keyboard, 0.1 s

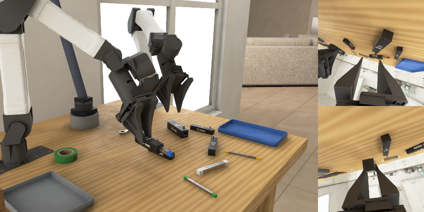R -34 321 754, 50 69 -52, 76 -7 65, 23. L 50 300 959, 25 68 -69, 86 17 48, 43. Camera 380, 0 29 96, 100 -2 0

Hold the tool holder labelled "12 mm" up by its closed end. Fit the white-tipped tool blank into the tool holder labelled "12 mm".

R> a1 f10 s4 k1 j1 x10 L> d2 f6 w6 i1 e1 l3
